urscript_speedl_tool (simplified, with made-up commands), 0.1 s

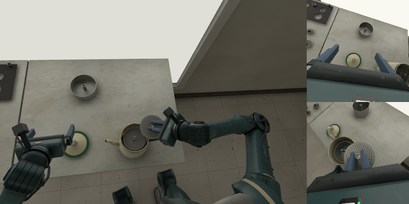R 95 687 176, -58 77 28, 43 -1 90, 17. L -243 628 133, -11 74 67, 99 0 16, 110. Base. Camera 899, 13 92 37, 99 -14 0

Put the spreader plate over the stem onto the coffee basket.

right: speedl(in_tool([0.050, -0.089, 0.040, 0.00, 0.00, 0.00]), a=5)
right: rq_move(255)
left: speedl(in_tool([0.000, 0.000, 0.000, 0.00, 0.00, 0.00]), a=5)
left: rq_move(0)
set_base([0.000, 0.000, 0.00])
